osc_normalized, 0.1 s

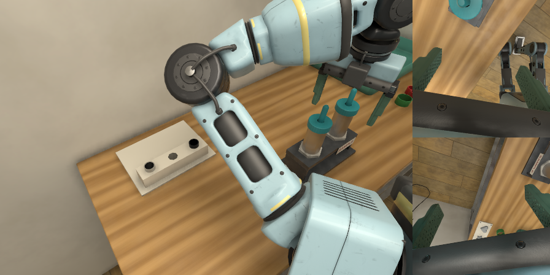R 431 6 400, 0 0 -100, 0 100 0, 110. L 359 269 293, 1 1 -100, -23 -97 -1, 100. Base. Camera -130 334 643, 62 32 -71, 42 -91 -4

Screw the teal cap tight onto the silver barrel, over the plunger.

[0.000, 0.000, 0.000, 0.000, 0.000, 0.000, -1.00, -0.026, -0.009, 0.020, 0.000, 0.000, 0.000, -0.82, 0.000, 0.000, 0.000]
